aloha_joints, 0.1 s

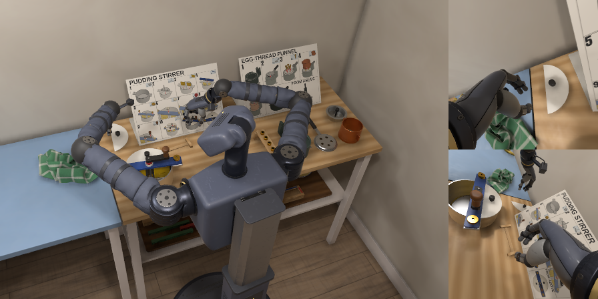R joints 90 45 -83 107 85 -59 16, 532 -84 187, -3 4 -100, 66 75 1, 25, tips 15 27 125, 24 67 126, 6 66 126, -10 40 66, -21 39 60. L joints 102 33 -117 73 71 -53 66, 711 252 112, -1 0 -100, -96 -26 1, 31, tips 15 -24 125, 23 -70 126, 6 -70 125, -10 -41 66, -22 -39 60. Torso joints 703. Base. Camera -761 517 1520, 60 -35 -72, -45 -89 6
[1.773, 0.584, -2.049, 1.268, 1.246, -0.932, 1.150, 0.32, 0.015, -0.024, 0.125, 0.023, -0.070, 0.126, 0.006, -0.070, 0.125, -0.010, -0.041, 0.066, -0.022, -0.039, 0.060, 1.566, 0.780, -1.450, 1.862, 1.484, -1.037, 0.271, 0.26, 0.015, 0.027, 0.125, 0.024, 0.067, 0.126, 0.006, 0.066, 0.126, -0.010, 0.040, 0.066, -0.021, 0.039, 0.060, 0.703, 0.000, 0.000, 0.000]

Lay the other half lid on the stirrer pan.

[1.691, 0.459, -2.014, 1.093, 1.270, -0.884, 1.067, 0.32, 0.015, -0.024, 0.125, 0.023, -0.070, 0.126, 0.006, -0.069, 0.126, -0.010, -0.041, 0.066, -0.021, -0.039, 0.060, 1.586, 0.893, -1.444, 1.920, 1.416, -1.082, 0.391, 0.26, 0.016, 0.026, 0.125, 0.024, 0.067, 0.126, 0.006, 0.067, 0.126, -0.010, 0.040, 0.066, -0.021, 0.039, 0.060, 0.703, 0.000, 0.000, 0.000]
